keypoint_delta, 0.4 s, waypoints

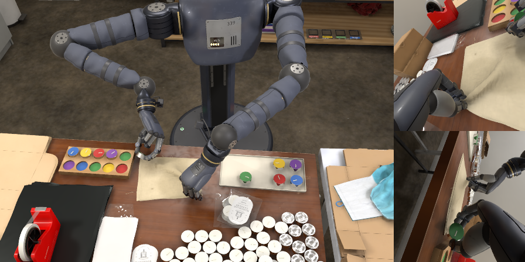R -229 997 774, -49 60 -63, 79 -1 -62, 31, tips 14 23 125, 24 69 125, 6 69 125, -10 43 57, -22 42 51. L -64 1015 640, 0 100 0, 84 0 55, 0, tips 15 -37 126, 21 -52 126, 4 -50 126, -12 -47 122, -28 -49 110. Base. Camera 1032, -4 76 65, 100 5 0

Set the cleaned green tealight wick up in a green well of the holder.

R469443478542551537516550552t501505499i500497499m501498499r500499502l500499502 L501502499500501500500501500t502478492i499514495m500506497r500500500l500500500 B500500500
